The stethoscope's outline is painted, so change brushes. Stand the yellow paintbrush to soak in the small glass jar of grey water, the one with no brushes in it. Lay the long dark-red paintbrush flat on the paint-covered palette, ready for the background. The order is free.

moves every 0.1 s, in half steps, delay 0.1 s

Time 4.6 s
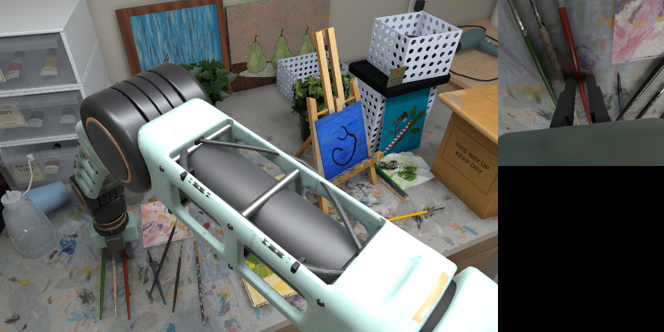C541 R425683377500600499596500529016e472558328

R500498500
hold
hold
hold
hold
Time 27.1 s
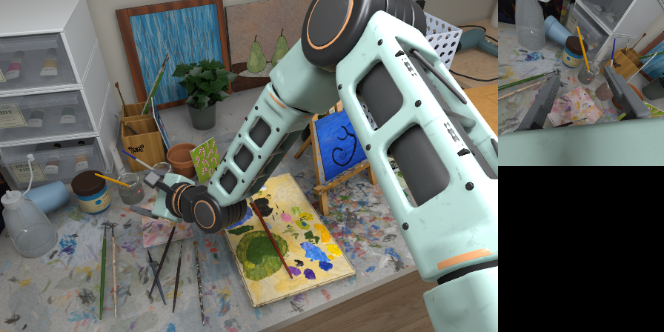C541 R435644397422531554532445577070e530544354

R498498499500498500500
hold
hold
hold
hold
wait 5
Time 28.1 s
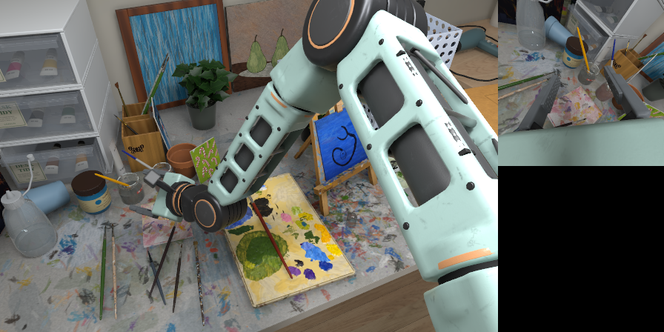C541 R435644397422531554531445577070e530544354

hold
hold
hold
hold
R500500500
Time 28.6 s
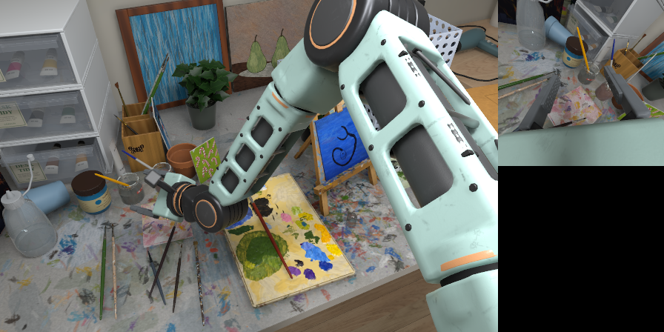C541 R436644397422531554531445577070e530544354

R498498499
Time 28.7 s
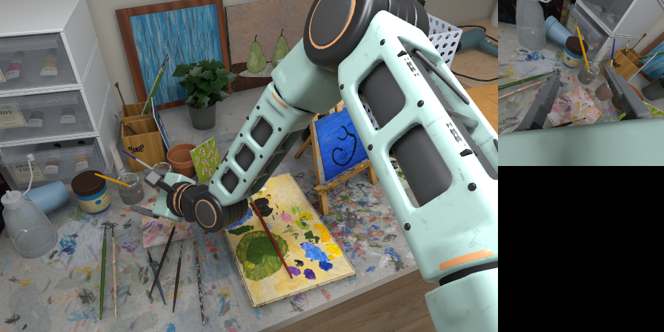C541 R436644397422531554531445577070e530544354

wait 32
R503498499
R502500501
R503500502
hold
hold
hold
hold
R498498496
hold
R499498497
hold
hold
hold
hold
hold
hold
hold
hold
hold
R501498498
hold
R500500500
R498498499
hold
hold
hold
hold
hold
hold
hold
hold
hold
hold
hold
hold
hold
hold
hold
hold
hold
hold
hold
hold
hold
hold
hold
hold
hold
hold
R501498498
hold
hold
hold
hold
R502498501
hold
hold
hold
hold
hold
hold
hold
hold
hold
hold
hold
hold
hold
hold
R497500498
hold
hold
hold
hold
hold
hold
hold
hold
hold
hold
hold
hold
hold
hold
hold
hold
hold
hold
R503498499
done
